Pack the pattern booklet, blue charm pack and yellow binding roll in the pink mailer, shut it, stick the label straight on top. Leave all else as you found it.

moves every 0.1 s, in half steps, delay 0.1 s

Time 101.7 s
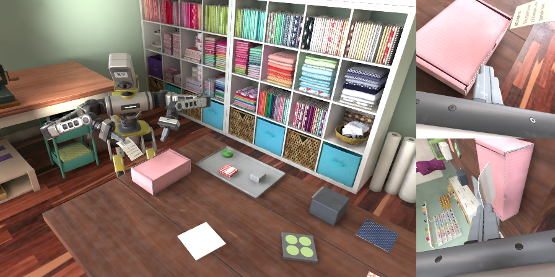C529 R399688584585541467463591518000e285693619 L443699605471563428407500537000e498679704

R604508472500516496500 L554502454500514500500
R604508472500514496500 L554502454500514498500
R604510470500514496500 L552502454500514498500
R604510472500514496500 L551500456500514498500
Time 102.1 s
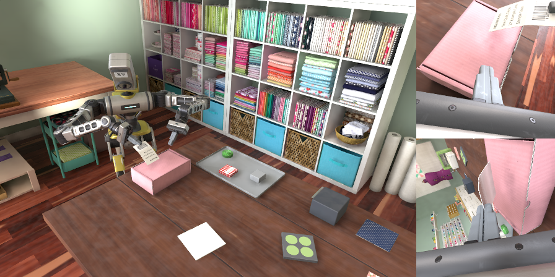C529 R422690578582539458468592522000e307694610 L455699595464564432411500546000e497680700

R597510475500514496500 L549502459500512498500
R560508483 L531500473
R519504492 L511500491500502500500
hold
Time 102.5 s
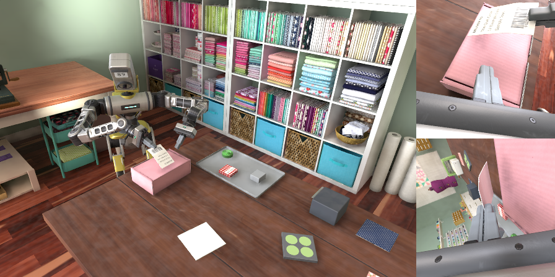C529 R439692574580537452471593525000e327695608 L463700588460564435415500552000e494682694

L500500500
hold
hold
hold
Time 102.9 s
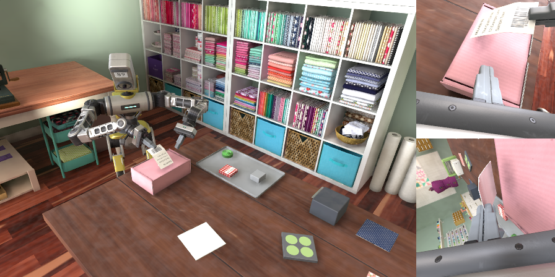C529 R438691574580537452472593524000e327695608 L463700588460564435415500553000e494682694

R500502498
hold
hold
hold
R507514511 L500500496500500500525
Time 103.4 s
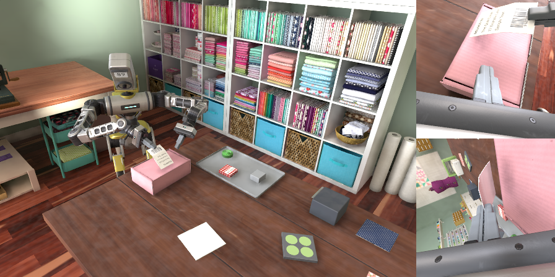C529 R438692574580537452472593525000e327695608 L463700588460564435415500553000e494682694

R514530520 L499502492
R508544519502500500500 L490504479
R497546512 L480506465
R489546509504500504500 L462510447
